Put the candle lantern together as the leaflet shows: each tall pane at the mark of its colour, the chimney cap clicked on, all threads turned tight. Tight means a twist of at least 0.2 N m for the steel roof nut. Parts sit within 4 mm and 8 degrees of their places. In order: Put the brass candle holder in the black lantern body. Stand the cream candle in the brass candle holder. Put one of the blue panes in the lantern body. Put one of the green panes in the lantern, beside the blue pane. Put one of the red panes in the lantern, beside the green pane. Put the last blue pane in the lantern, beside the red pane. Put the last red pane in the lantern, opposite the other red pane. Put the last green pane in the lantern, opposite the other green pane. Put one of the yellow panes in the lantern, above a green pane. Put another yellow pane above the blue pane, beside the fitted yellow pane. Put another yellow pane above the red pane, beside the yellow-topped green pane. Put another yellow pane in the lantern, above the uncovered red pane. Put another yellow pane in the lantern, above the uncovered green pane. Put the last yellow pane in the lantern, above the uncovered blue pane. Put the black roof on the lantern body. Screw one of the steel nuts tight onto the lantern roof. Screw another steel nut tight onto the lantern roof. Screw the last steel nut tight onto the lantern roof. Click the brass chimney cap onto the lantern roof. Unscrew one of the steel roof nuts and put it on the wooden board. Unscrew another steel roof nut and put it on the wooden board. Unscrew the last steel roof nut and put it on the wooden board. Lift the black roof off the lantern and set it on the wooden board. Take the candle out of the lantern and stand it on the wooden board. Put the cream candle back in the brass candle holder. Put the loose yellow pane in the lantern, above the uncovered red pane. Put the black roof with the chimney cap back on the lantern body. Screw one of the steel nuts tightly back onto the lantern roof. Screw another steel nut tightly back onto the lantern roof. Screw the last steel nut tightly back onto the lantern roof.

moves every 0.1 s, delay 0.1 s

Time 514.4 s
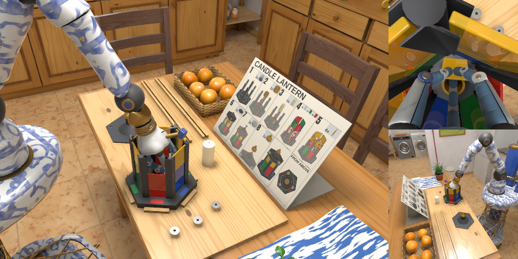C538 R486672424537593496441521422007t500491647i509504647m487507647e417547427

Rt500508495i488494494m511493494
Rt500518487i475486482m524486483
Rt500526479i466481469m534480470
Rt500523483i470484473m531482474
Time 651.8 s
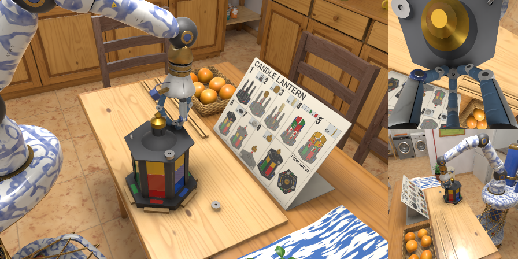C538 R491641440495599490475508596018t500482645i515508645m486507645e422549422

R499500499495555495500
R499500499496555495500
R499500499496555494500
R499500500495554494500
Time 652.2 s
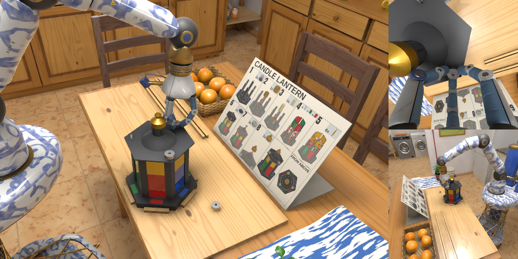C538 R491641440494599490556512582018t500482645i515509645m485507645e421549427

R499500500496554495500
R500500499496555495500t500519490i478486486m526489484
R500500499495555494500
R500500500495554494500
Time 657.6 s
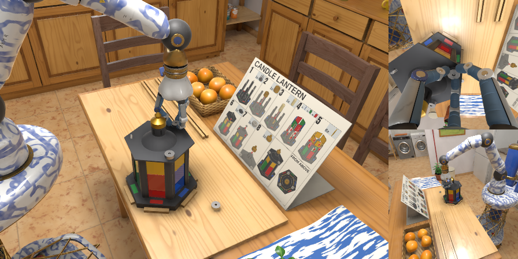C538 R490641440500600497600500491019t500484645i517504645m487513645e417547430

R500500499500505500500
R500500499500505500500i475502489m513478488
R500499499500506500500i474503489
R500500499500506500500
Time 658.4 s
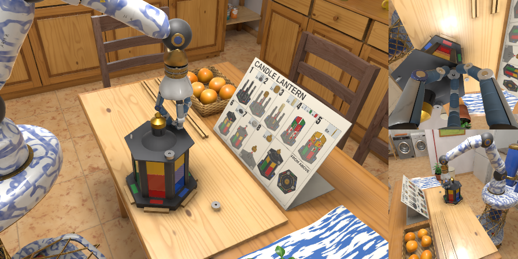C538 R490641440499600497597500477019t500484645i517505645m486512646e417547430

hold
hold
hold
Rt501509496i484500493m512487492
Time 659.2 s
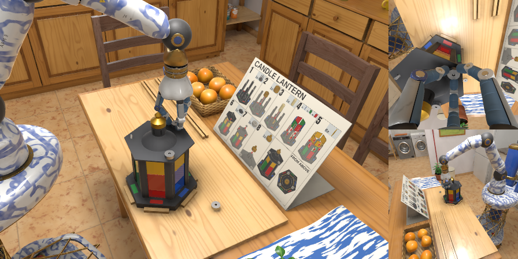C538 R490640440499600497598500480022t500482646i518505646m483512646e417547430

Rm498500500
Rt500499500i500502500m498500500
Rm499500500
Ri499502499
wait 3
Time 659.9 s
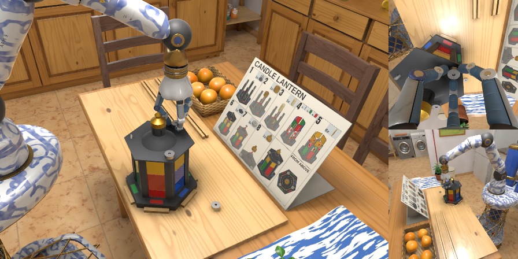C538 R490641440499600497598500479026t500481646i519509645m481512646e417547430

hold
Ri499500500
R500498500i499499500
R500492500
R500483500t500496500i502501500m498502500
R500471500t500493500i505504501m495502500
R502461499500499500500t500493500
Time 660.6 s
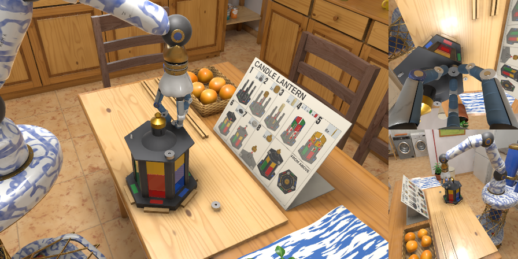C538 R490637440499600498598500479026t500480646i519509645m481512646e416546430

R505455495500495500500i504504501
R509459488500490501500t500498501m498501500
R517478478500483501500
R524499470500477501500
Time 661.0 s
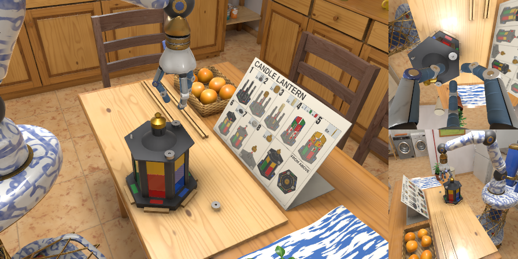C538 R492619437500600498599500487038t500473646i523513646m476514646e413544427

R526515466501474501500t500499500
R525523467501473500500
R524525468500474499500
R524526468500474499500
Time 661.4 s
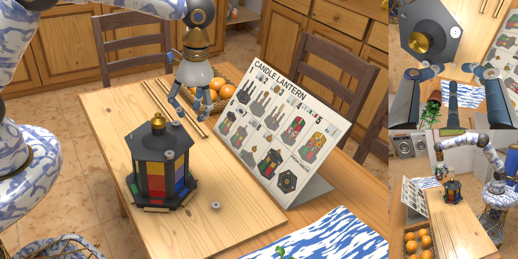C538 R503623424499600498597501525040t500472647i524513646m476514646e423550422

R523528469501474500500
R522531472501473500500
R519535475500473499500
R515538480500474499500
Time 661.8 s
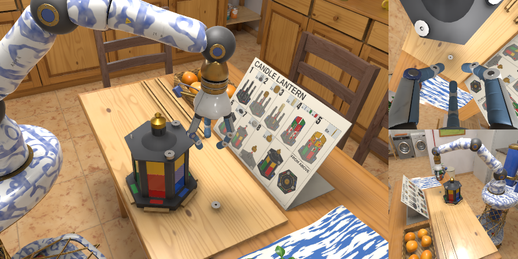C538 R514635410499600499579501561040t500472647i524513646m476514646e435559415

R511542485501474499500
R507546491501475499500
R503549495501478499500
R501549498500482499500
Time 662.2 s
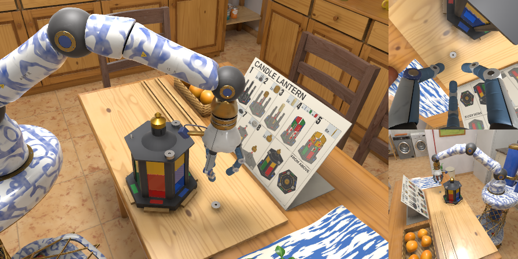C538 R519654403500600500549501587040t500472647i524513646m476514646e442568409

R500546499500489500500
R500539501500495499500
R500528501
R499516500
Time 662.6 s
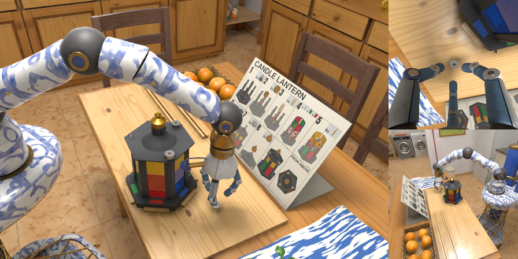C538 R520674403500600500532500595040t500472647i524513646m476514646e447577407

R499508500
hold
hold
hold
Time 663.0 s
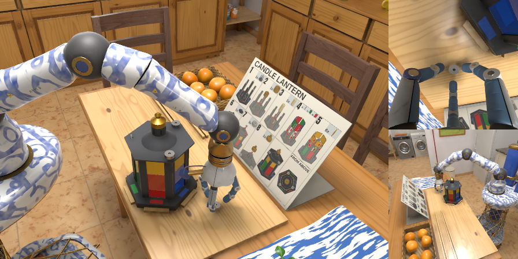C538 R520679403500600500532500595040t500472647i524513646m476514646e448578407

hold
R501505501t500504500i497499500m503498500
R501510501t500510500i492496500m508495500
R501512501t500503499i496498499m504498499
R500512501t500512495i484491493m516491493
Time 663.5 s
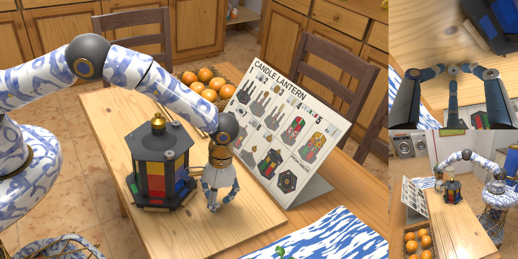C538 R520681403501600500532500595034t500475647i522513646m478513647e449580407

Rt500503500i498499500m503499500
R500502500i502501502m499501502
Rt500504498i493496497m507496497
Rt500515491i478487486m522487486
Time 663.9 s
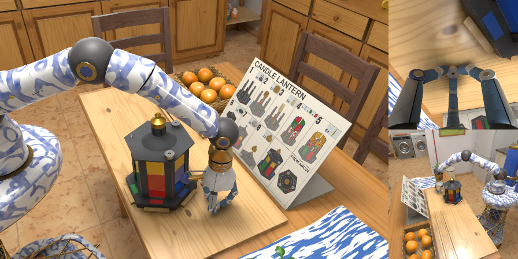C538 R520684403501600500532500595023t500480646i517510646m483510646e450581407

Rt500523486i469482477m530483477
Rt500523487
Rt500523486i470483477
hold
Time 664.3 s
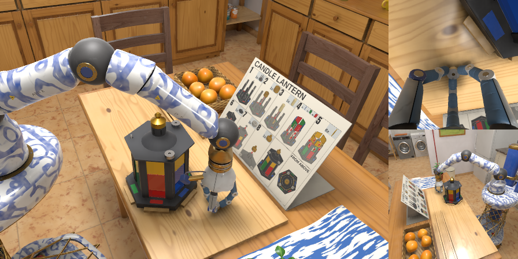C538 R520684403501600500532500595018t500483644i516509645m486507644e450581407

R500498500
R500493500m528486480
R500485500
R500472500
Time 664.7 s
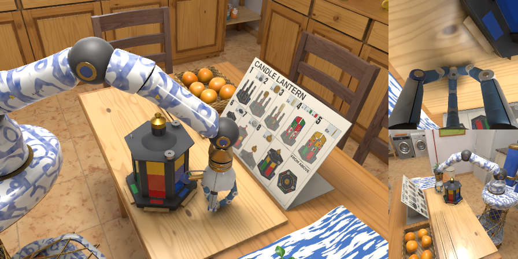C538 R520683403501600500532500595018t500484644i515509645m486507644e449581407

R501461500
R500454500500497501500i470481476m529487480
R499450500500493501500
R497449502500489500500
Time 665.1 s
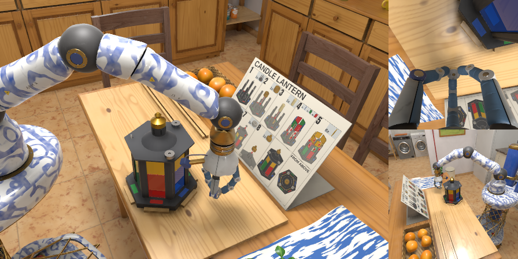C538 R520667403500600500530500595018t500484644i515509645m486507644e445573408

R493450504501485500500
R488454506501483501500
R484458506500483501500
R480462509500482501500m528488480
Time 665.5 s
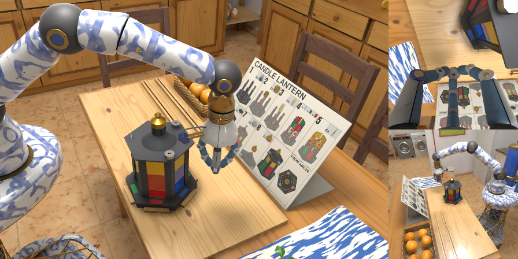C538 R517645405501600500510500600018t500484644i516509645m486507644e438563407

R476464511500482501500
R474465512500482500500
R472467512500482500500
R471468513500482501500
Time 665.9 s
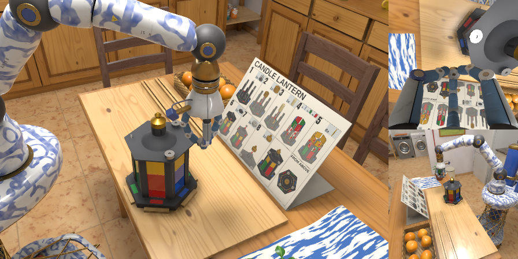C538 R507629409501600500483500598018t500484644i516509645m486508644e426552408

R471469513501482501500
R468475514501482501500
R464483516500482501500
R461491518500482501500
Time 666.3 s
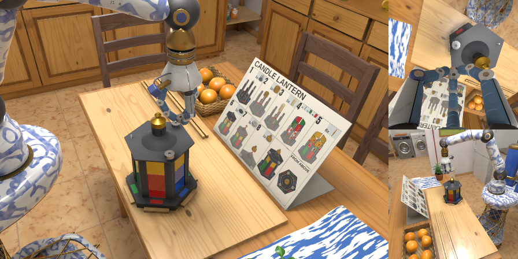C538 R493616414501600500456500590018t500484644i516509645m486508644e412543410

R459497519500482501500m528488481
R458499518500482501500
R459501518501482501500
R463512516501484501500
